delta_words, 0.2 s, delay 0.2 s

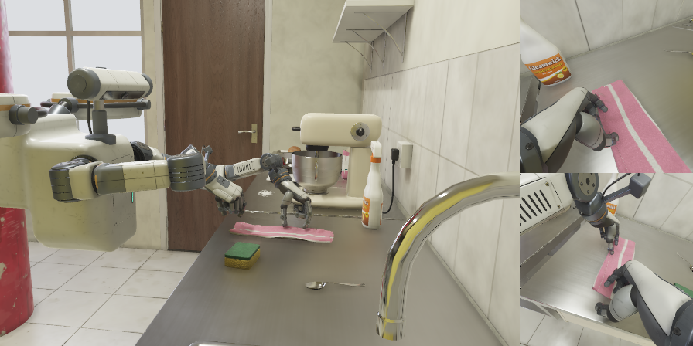R -80 374 1260, 6 94 34, 98 1 -21, 21, tips 15 22 124, 15 72 125, 7 43 74, -10 40 66, -21 39 59. L 115 400 1239, -13 89 -43, -97 -2 25, 29, tips 15 -16 125, 15 -78 125, 6 -43 75, -10 -40 66, -21 -39 60. Camera 1333, 0 19 98, 100 -2 0

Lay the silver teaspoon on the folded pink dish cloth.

R right 0 open 1t500499500i500500500r500500499l500500500 L up 28 near 1 tipaway 0 close 4t500497499i501503500m500500499r500500500l500500500
